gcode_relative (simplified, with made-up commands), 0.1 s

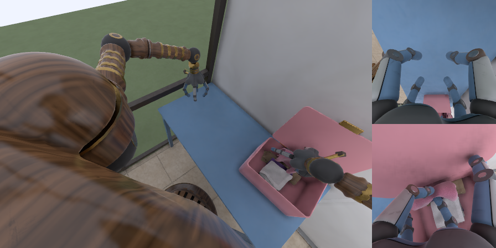R 616 -327 989, 58 -14 -80, -81 -18 -56, 6, tips 0 -12 178, 115 0 177, -5 13 175, -123 0 175. L 713 385 960, -7 -19 -98, 87 46 -15, 90, tips 0 55 179, 55 0 179, 0 -55 179, -54 0 179. Base. Head 35 58. Camera 94 40 1685, 43 30 -85, 57 -82 0

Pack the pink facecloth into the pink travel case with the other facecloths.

T1 G91 G1 X-1.6 Y3.1 Z-3.1 A0.0 B0.0 C0.0 S0.0
T2 G91 G1 X0.0 Y0.0 Z0.0 A0.0 B0.0 C0.0 S89.6
